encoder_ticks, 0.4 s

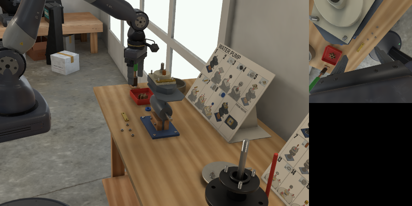R joints 11 34 87 0 60 40, 501 -84 193, -1 0 -100, -77 -64 1, 84. Torso joints 501. Base. Camera -101 -1210 700, 47 77 -43, 86 -51 4
2170,2433,3039,2043,2728,2502,84,501,0,0,2048

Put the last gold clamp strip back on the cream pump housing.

2116,2548,3139,2048,2507,2252,84,501,0,0,2048
